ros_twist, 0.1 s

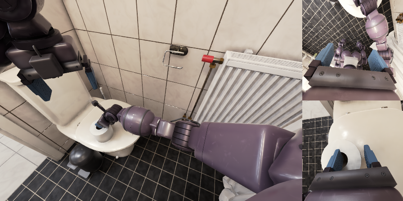R 824 92 103, 45 53 -72, 76 -65 0, 58. L 636 67 506, 0 0 -100, 0 -100 0, 94. Camera 361 -30 691, 63 -26 -73, -38 -92 0

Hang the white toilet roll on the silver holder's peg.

right_twist: {linear: {x: 0.000, y: -0.001, z: -0.010}, angular: {x: 0.00, y: 0.00, z: 0.00}}
right_gripper: {position: 0.058}
left_twist: {linear: {x: 0.000, y: 0.000, z: 0.000}, angular: {x: 0.00, y: 0.00, z: 0.00}}
left_gripper: {position: 0.094}
